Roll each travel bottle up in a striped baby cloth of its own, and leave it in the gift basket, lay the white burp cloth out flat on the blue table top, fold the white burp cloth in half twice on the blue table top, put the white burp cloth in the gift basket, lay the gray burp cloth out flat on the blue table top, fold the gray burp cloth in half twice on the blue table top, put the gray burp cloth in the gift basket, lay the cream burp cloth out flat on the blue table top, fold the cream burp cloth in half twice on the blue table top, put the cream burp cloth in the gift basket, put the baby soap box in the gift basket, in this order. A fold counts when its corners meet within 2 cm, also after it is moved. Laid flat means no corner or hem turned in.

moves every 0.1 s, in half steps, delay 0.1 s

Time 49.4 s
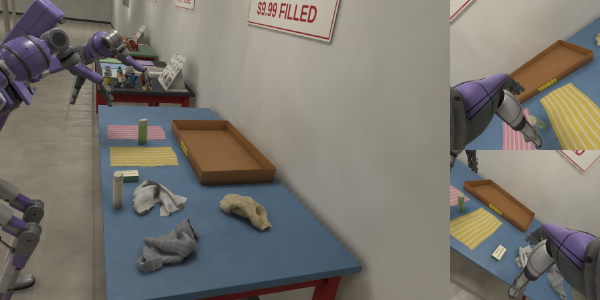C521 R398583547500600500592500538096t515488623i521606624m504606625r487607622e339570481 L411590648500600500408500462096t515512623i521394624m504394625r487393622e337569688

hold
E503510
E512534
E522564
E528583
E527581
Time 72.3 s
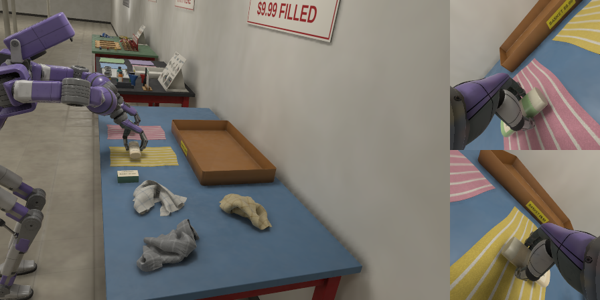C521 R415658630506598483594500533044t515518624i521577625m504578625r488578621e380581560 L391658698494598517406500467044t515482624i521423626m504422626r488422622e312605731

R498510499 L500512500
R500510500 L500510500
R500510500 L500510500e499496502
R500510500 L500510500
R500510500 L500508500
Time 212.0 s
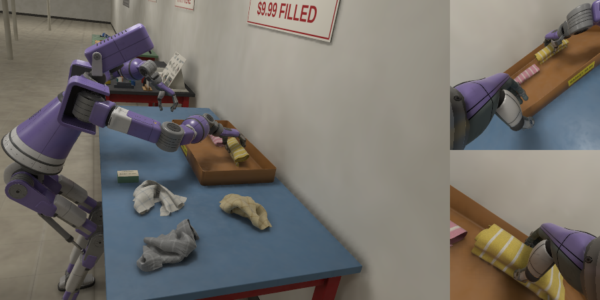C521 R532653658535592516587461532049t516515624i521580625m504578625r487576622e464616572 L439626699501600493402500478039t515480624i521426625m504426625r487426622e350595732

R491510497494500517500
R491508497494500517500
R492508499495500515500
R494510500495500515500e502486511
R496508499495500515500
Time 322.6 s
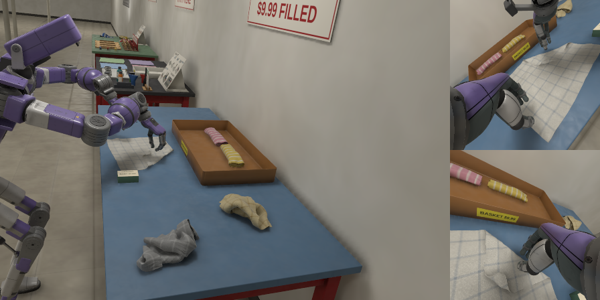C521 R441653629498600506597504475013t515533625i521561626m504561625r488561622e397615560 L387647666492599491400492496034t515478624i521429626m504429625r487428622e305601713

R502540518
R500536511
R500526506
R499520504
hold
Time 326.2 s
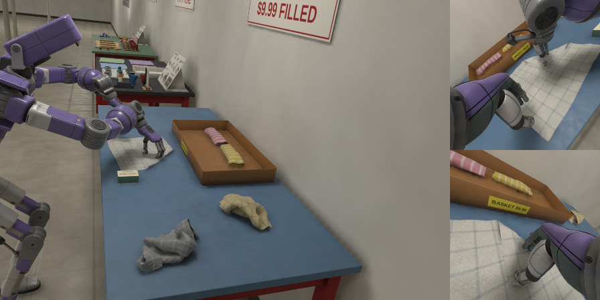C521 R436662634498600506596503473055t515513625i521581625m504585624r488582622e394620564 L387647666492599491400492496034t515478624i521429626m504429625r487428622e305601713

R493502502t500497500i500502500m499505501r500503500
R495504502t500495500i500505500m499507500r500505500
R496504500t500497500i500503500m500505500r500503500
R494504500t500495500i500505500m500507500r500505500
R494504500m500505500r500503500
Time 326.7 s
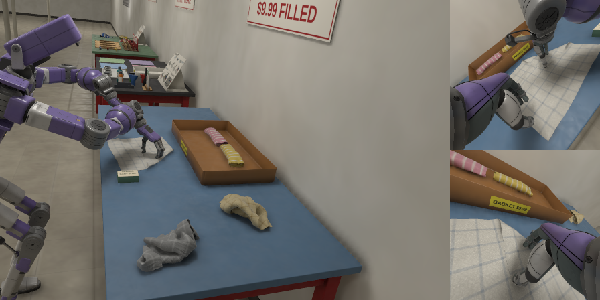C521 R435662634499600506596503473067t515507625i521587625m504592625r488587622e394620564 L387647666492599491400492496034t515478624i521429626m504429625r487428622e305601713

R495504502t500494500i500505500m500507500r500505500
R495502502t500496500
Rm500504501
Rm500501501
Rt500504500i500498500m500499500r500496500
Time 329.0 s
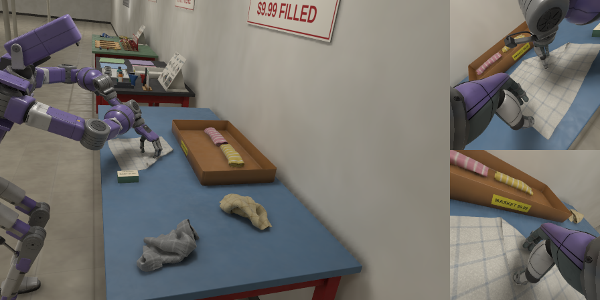C521 R433662635498600506596503473059t515510624i521584625m504584625r488584622e394621564 L387647666492599491400492496034t515478624i521429626m504429625r487428622e305601713

R495502502t500493500i500507500m500508501r500507500
R496502500t500489500i500511500m500514500r500511500
Rt500486500i500513500m500519500r500512500
R500504500m500518499r500509500
Rm500512499r500504500
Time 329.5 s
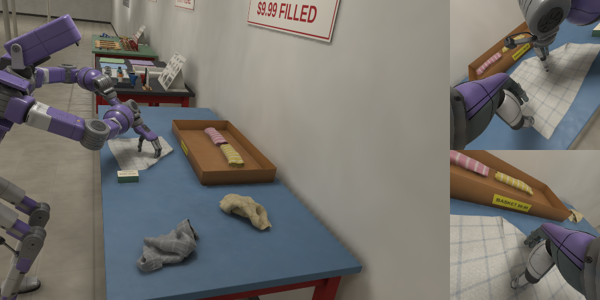C521 R432662635498600506596503473090t515495624i521599625m504601625r487598622e394621565 L387647666492599491400492496034t515478624i521429626m504429625r487428622e305601713

hold
Rm500502500
R502496501m499499501
R502490501i500501500m499498501r500501500
R502482501m500497501
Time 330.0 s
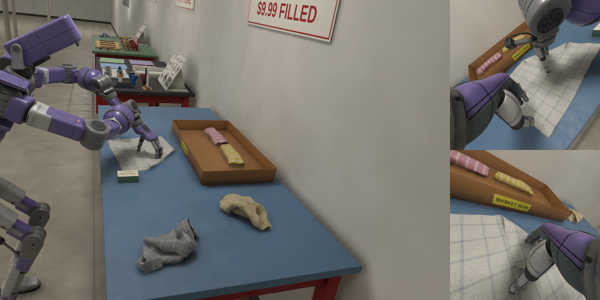C521 R432662635498600506596503473096t515493624i521600625m504608625r487601622e394621565 L387647666492599491400492496034t515478624i521429626m504429625r487428622e305601713

R500474500t500502500i500497500r500499500
R499470497t500503500m501495500r500496500
R500472496500498500500t500504500i500496500m500493500r500495500
R500474496501492503500t500505500i500495500m500489500r500495500
R498476493503486503500t500505500i500494500m500494500r500495500
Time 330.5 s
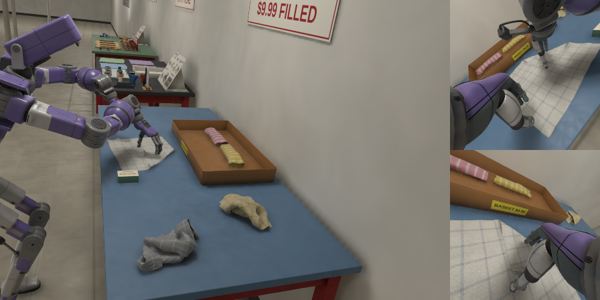C521 R431655635498600506597504475087t515497624i521596625m504600625r487597622e395618564 L387647666492599491400492496034t515478624i521429626m504429625r487428622e305601713

R498478489505482504500t500504500i500495500m500495500r500495500
R497480484505478504500t500504500i500494500m500495500r500495500
R496484482504474506500t500505500i500494500m500495500r500495500
R494488483504472506500i500494500m500495500r500495500
R495490483506472507500t500504500i500495500m500495500r500495500e507492458
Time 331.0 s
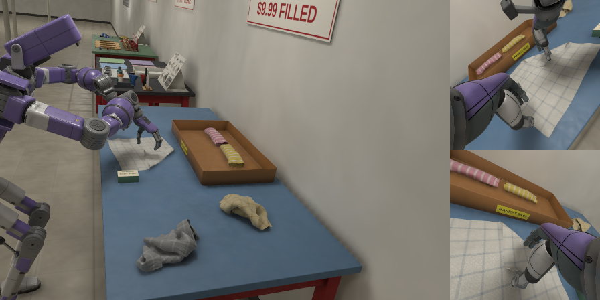C521 R430650631492599509600509496068t515505624i521586625m504590625r488588622e397617554 L387647666492599491400492496034t515478624i521429626m504429625r487428622e304601713

R495494483506472507500t500504500i500496500m500495500r500495500
R497494484504474506500t500504500i500497500m500495500r500495500
R495498485504478506500t500504500i500497500m500495500r500496500
R498498489504484506500t500504500m500495500
R499500491503488503500t500501500i500499500m499500500
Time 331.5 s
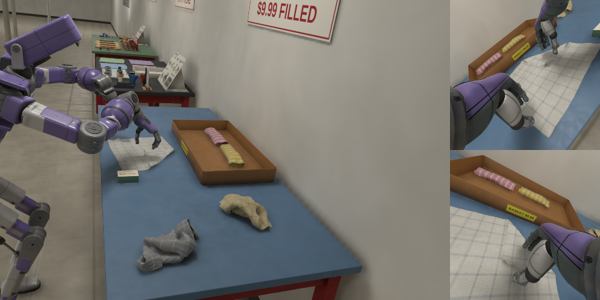C521 R429649627485598511598513517057t515510624i521581625m504583625r488582622e397617545 L387647666492599491400492496034t515478624i521429626m504429625r487428622e304601713

Rt500506500i500496500m500499500
R500500500500498500500t500502500i501500500m500499500
R500500500t500506500i500497500m500497500
Rt500499500i500502500m500499500
Rt499500500i500501500m500499500r500499500
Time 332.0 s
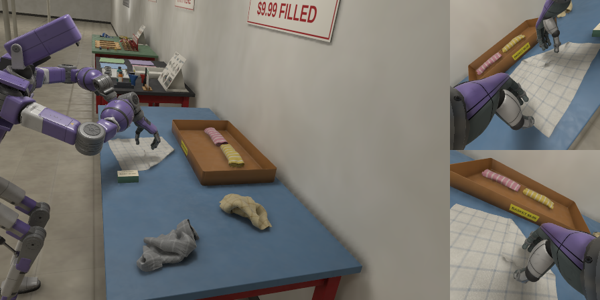C521 R429649627484598511597514521049t515515625i521578625m504580625r488581622e397617544 L387647666492599491400492496034t515478624i521429626m504429625r487428622e305601713

R499502502500504500500
R500502506498508499500t500501500i500498500m500498500r500498500
R500504513496512499500t500504500m500499500r500498500
R501506520494516498500t500501500i500499500m500499500r500499500
R500510523492522497500t500501500i500499500r500496500
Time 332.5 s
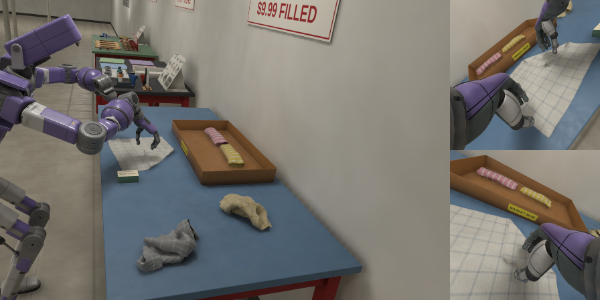C521 R429649629485598510598513513047t515517625i521578625m504579625r488579622e397617548 L387647666492599491400492496034t515478624i521429626m504429625r487428622e305601713

R501514526493526495500t500506499i500496500m500497500r500493500
R501518526493526495500t500504500m500496500r500497500
R500524523492524497500t500504500i500495500m500495500r500495500
R498528516494516498500t500503500i500495500m500495500r500495500
R499532508498508499500t500504500i500495500m500495500
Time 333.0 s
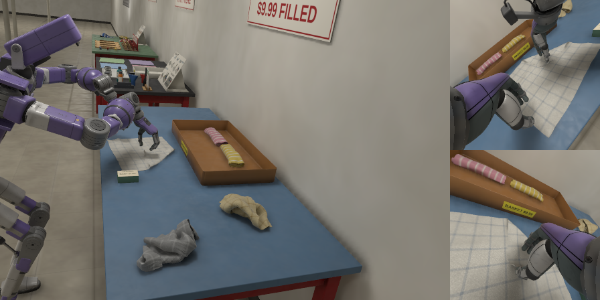C521 R429655635490599506599511491036t515522624i521572625m504573625r488571622e396618560 L387647666492599491400492496034t515478624i521429626m504429625r487428622e305601713

R501532503t500501500i500499500m500499500
R499528502t500507499i500497500m500498500
R500522500t500499500i499500500m501500500
R500516500t500505499i500496499m500498499
R500510500t500499500i500501500m500499500
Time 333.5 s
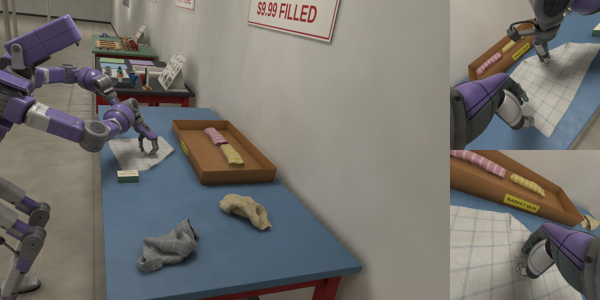C521 R429661635490599506599511491028t515526624i521568625m504570625r488569622e395621560 L387647666492599491400492496034t515478624i521429626m504429625r487428622e305601713

R500504500i500501500
Rt500498501
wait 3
R500502500
hold
R500504500
hold
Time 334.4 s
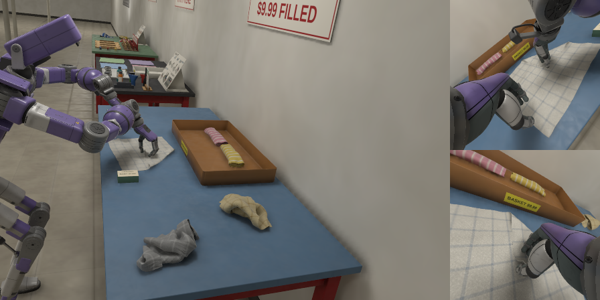C521 R429662635490599507599511491029t515525625i521569625m504569625r488569622e394622560 L387647666492599491400492496034t515478624i521429626m504429625r487428622e305601713

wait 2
R497502501t500505500i500497501m500496501r500495500
R496502500t500506500
R496502500t500506500i500495500m500495500r500495500
R496502499t500505500i500493500m500494500r500495500
R496500500t500505500i500493500m500495500r500495500
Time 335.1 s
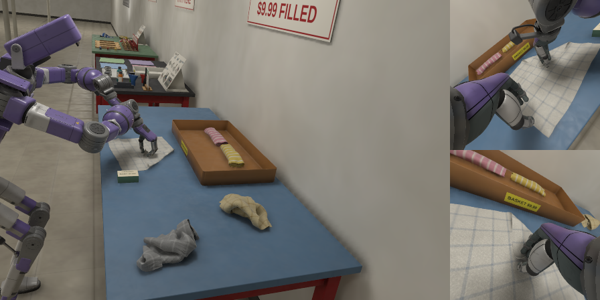C521 R429662635490599506599511491016t515532625i521563626m504563625r488563622e394622560 L387647666492599491400492496034t515478624i521429626m504429625r487428622e305601713

R496500500t500505500i500494500m500495500r500494500
R496500500t500505500i500493500m500495500r500494500
R497500501t500505500i500493500m500495500r500494500
Rt500505500i500493500m500495500r500494500
Rt500505500i500492499m500494500r500494500
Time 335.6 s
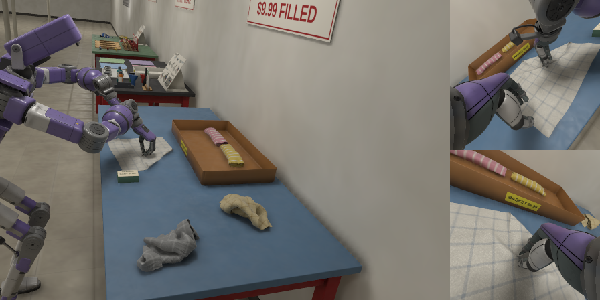C521 R428662635490599507599511491001t515538625i521554627m504555626r488553622e394622560 L387647666492599491400492496034t515478624i521429626m504429625r487428622e305601713

R500498500t500507500i500493498m500494500r500494500
Rm500494499
Rt501508497m500498498r500497499
Rt501517495i499490496m500494497
Rt502523492i499486495m500492497
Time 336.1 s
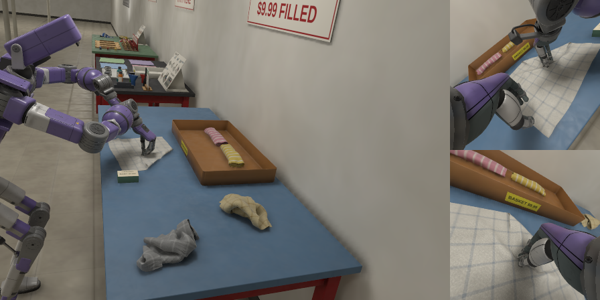C521 R428662635490599507599511491000t514539626i522551626m504551626r488547621e394622560 L387647666492599491400492496034t515478624i521429626m504429625r487428622e305601713

Rt503525491i498486494m501492497
hold
hold
Rt504523492
hold
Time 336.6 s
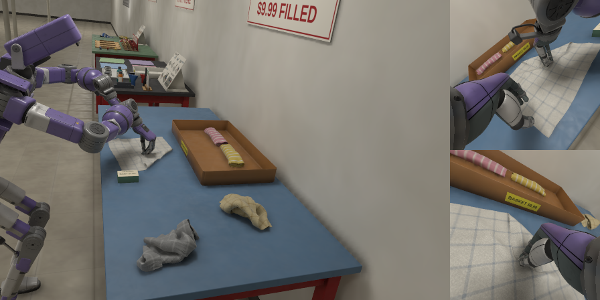C521 R428662635490599507599511491000t513541626i518550625m504551626r488547621e394622560 L387647666492599491400492496034t515478624i521429626m504429625r487428622e305601713

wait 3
R500498500
R503492499498502499500
R505484498
R507480498501502498500
R510474497
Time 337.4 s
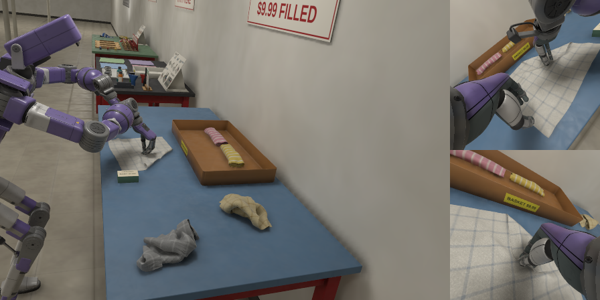C521 R428660635490599506599510489000t513541626i518550625m504551627r488547621e395621561 L387647666492599491400492496034t515478624i521429626m504429625r487428622e305601713

R512472496501502498500
R514472497499502497500
R515474495499502497500
R517476494499502497500
R520476492500502496500
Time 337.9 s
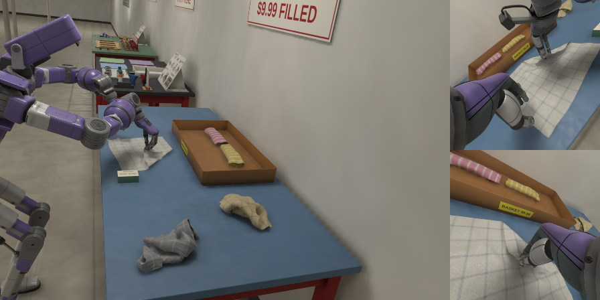C521 R432653634492600506599508488000t513541626i518550625m504551627r488547621e396617561 L387647666492599491400492496034t515478624i521429626m504429625r487428622e305601713

R522480491500502496500
R525482490500502496500
R525486490500502496500
R525488490500502496500
R526490488500502496500
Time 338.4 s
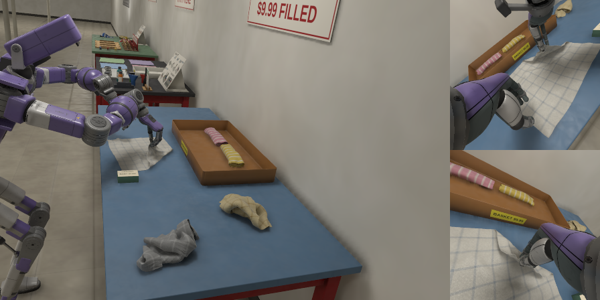C521 R438648631496600506599504486000t513541626i518550625m504551627r488547621e397614560 L387647666492599491400492496034t515478624i521429626m504429625r487428622e305601713

R528490489500502496500
R528490489500502496500
R528492489500502496500e505486493
R529494485
R529496485499502497500
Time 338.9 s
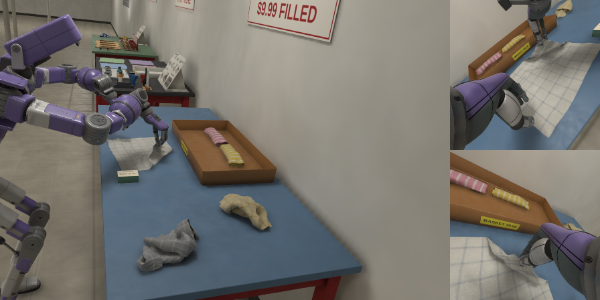C521 R445645628500600505599501484000t513541626i518550625m504551627r488547621e398612558 L387647666492599491400492496034t515478624i521429626m504429625r487428622e305601713

R528500487
R528502487501502498500
R526506486
R526508486500504500500
R526510486
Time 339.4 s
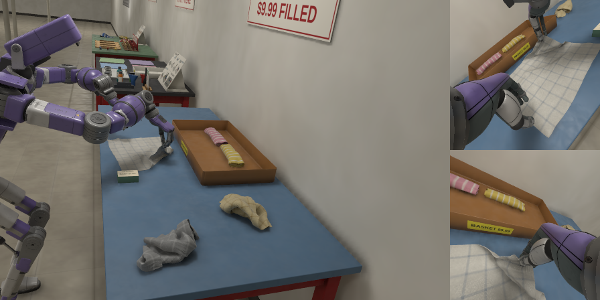C521 R453646625501600505598500483000t513541626i518550625m504551627r488547621e398611558 L387647666492599491400492496034t515478624i521429626m504429625r487428622e305601713

R526512486500502500500
R525514486500502500500
R525516486500504500500
R524516487
R524518487501504498500
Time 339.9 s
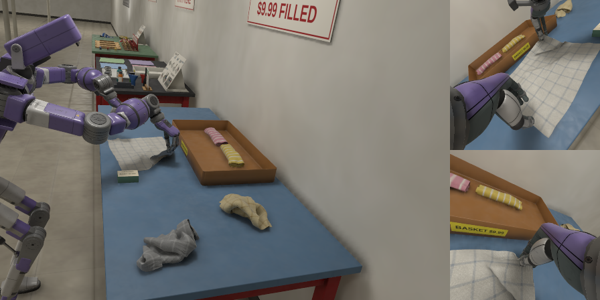C521 R460650621501600505598500479000t513541626i518550625m504551627r488547621e398612558 L387647666492599491400492496034t515478624i521429626m504429625r487428622e305601713

R521518489
R519520488500504500500
R519520488
R519522488500504500500
R517524489
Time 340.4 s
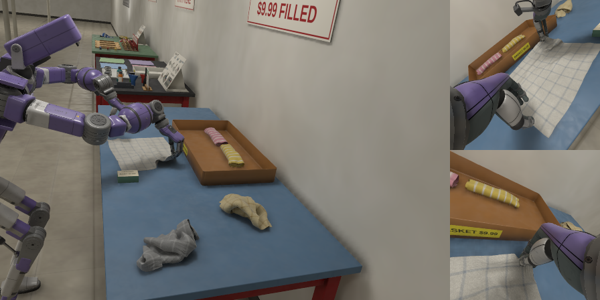C521 R465655618501600505597500477000t513541626i518550625m504551627r488547621e398613558 L387647666492599491400492496034t515478624i521429626m504429625r487428622e305601713

R517524489500504500500
R514522490501504498500
R511518493500504500500
R508516495
R505510498
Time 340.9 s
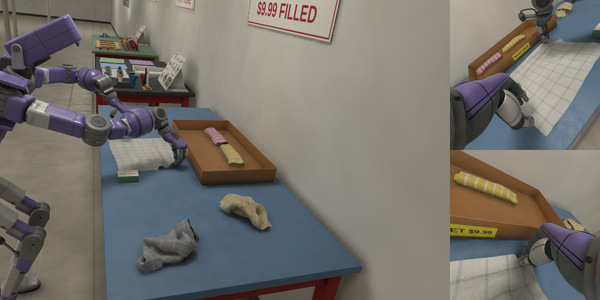C521 R469661616501600505596501473000t513541626i518550625m504551627r488547621e397615560 L387647666492599491400492496034t515478624i521429626m504429625r487428622e305601713

hold
R500502500
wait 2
Rm500492496
Rt503517494i502490496m500495497r500502501
Rt503506497i502498499m500501498r500507501
Rt502498499i502505500m500505499r500508500
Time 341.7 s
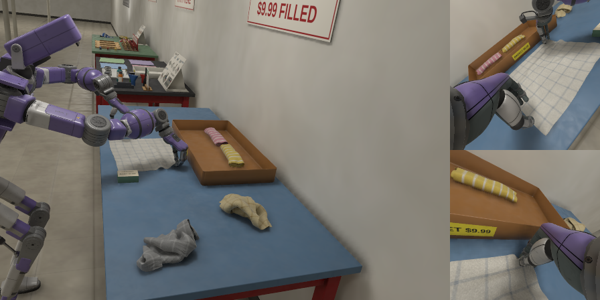C521 R469661615501600505596500473000t513540625i520551626m504552626r488551622e397615560 L387647666492599491400492496034t515478624i521429626m504429625r487428622e305601713

Rt502497499i501506500m500505499r500507500
Rt502497499i501505500m500504500
Rm500501500r500502500
Rt500499500i500501500
Rt500497500i500502500m500503500r500503500
Ri500502500r500503500
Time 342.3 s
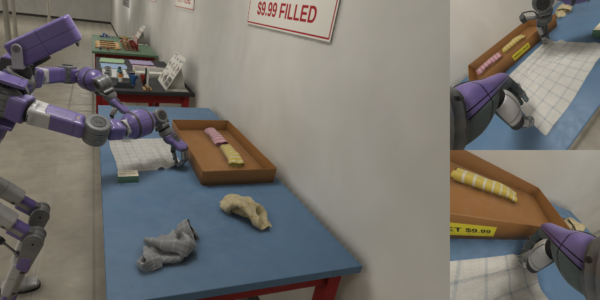C521 R469661615501600505596500473004t515537624i521557625m504556625r488557622e397615560 L387647666492599491400492496034t515478624i521429626m504429625r487428622e305601713

R500502500
hold
Rt500497500i500503500m500502500r500503500
R503500499t500496500i500504500m500504500r500504500
R506500496t500497500i500503500m500502500r500503500
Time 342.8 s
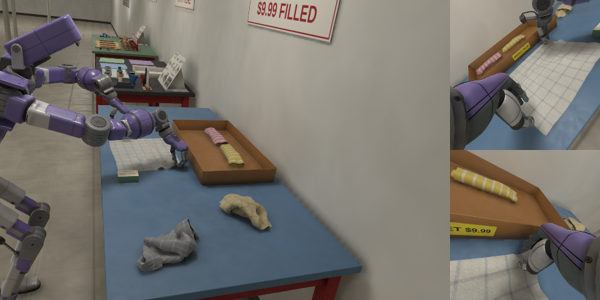C521 R470662615501600505596500473014t515533624i521561625m504561625r488562622e397615560 L387647666492599491400492496034t515478624i521429626m504429625r487428622e305601713

R516500491m500501500
R522498487
R516484491501496498500
R506470496501490498500
R501464498503486499500e508484473
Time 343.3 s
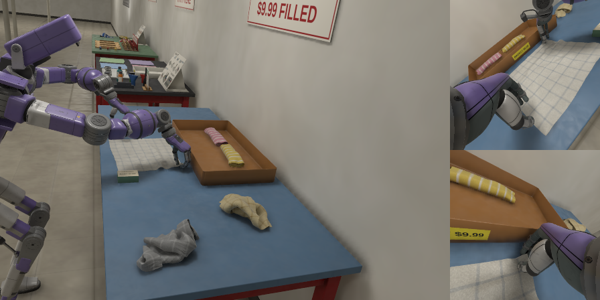C521 R473660613501600505597500475016t515531624i521562625m504562625r488563622e397613559 L387647666492599491400492496034t515478624i521429626m504429625r487428622e305601713

R499466497503484499500t500499500i500501500m500501500r500501500
R497466497502480501500
R493466495502476501500t500498500i500502500m500502500r500502500
R488468493501474503500
R483474489503474503500t500498500i500502500m500502500r500502500
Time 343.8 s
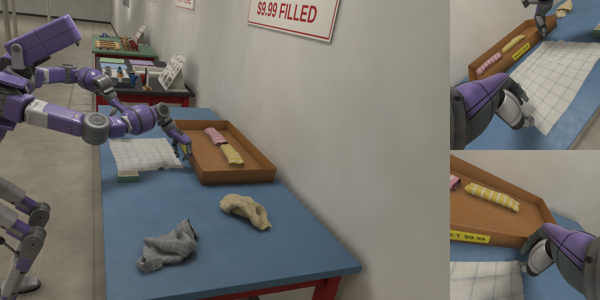C521 R472650612501600507600500493019t515530624i521564625m504564625r488564622e399610551 L387647666492599491400492496034t515478624i521429626m504429625r487428622e305601713

R477478487503476503500
R475482487503478503500t500498500i500502500m500502500r500502500
R473484486501478503500
R473486486501480503500t500498500m500502500
R472488483500482504500m500501500r500501500
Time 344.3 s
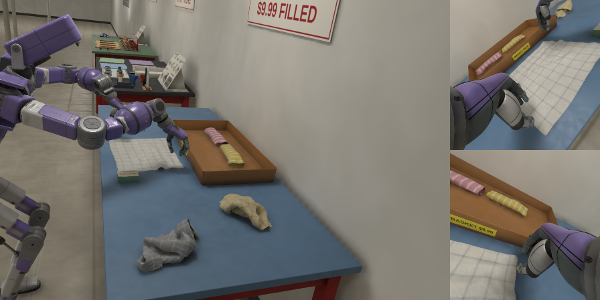C521 R465645609497600508599502515024t515528624i521566625m504566625r487567622e399611540 L387647666492599491400492496034t515478624i521429626m504429625r487428622e304601713

R472490483502482505500i500501500m500501500r500501500
R471492485502484505500t500499500
R471492485501484503500t500499500i500501500m500501500r500501500e494496464
R470494483501484503500
R470494483500484504500t500499500i500501500m500501500r500501500
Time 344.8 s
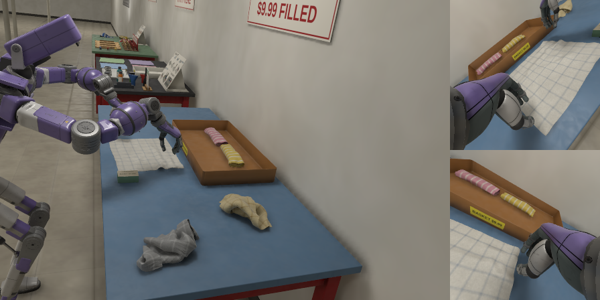C521 R458643605493599509595504530027t515526624i521568625m504568625r487568622e397611530 L387647666492599491400492496034t515478624i521429626m504429625r487428622e304601713

R470496484500484504500t500499500m500501500
R471496485500484504500t500498500i500501500m500501500r500501500
R470498483500486504500
R470498483500486504500i500501500m500501500r500501500
R473498486501488503500
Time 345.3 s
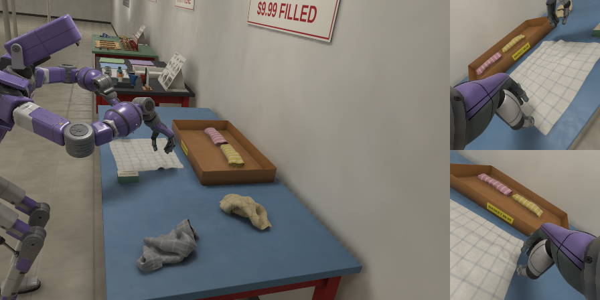C521 R449642600488599508590507543030t515524624i521569625m504569625r487570622e395611522 L387647666492599491400492496034t515478624i521429626m504429625r487428622e304601713

R478498490501488503500
R484500492501492503500
R488500493501494503500
hold
hold
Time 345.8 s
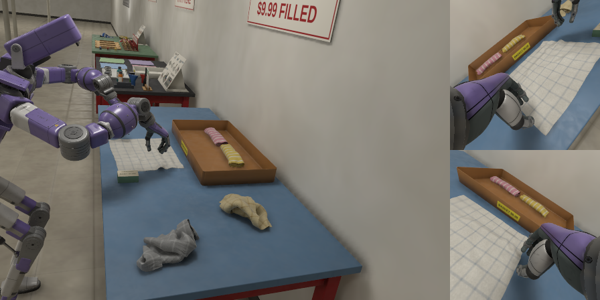C521 R445641598486599508586508550030t515524624i521569626m504570625r487570622e394612519 L387647666492599491400492496034t515478624i521429626m504429625r487428622e304601713

hold
R508504501497502501500
R515506501t500501500i500499500m500499500r500499500
R525510503498504499500t501504500i499497500
R533512502496504499500t500501500m500498500r500497500
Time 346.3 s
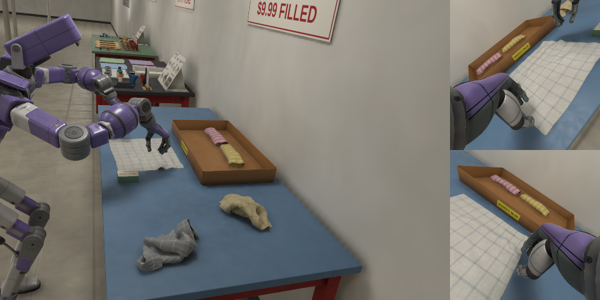C521 R447642598485599507586509549029t515525624i521569626m504569625r487570622e394612521 L387647666492599491400492496034t515478624i521429626m504429625r487428622e305601713

R542516503496506499500t500502500
R548516503496506499500t501507499i500496499m500497499r500497500
R552518504494506498500t500500501i500499500m500499500
R549518505495508496500t500503500i500497500m500498500r500497500
R550518504497508497500t500499500i500499500
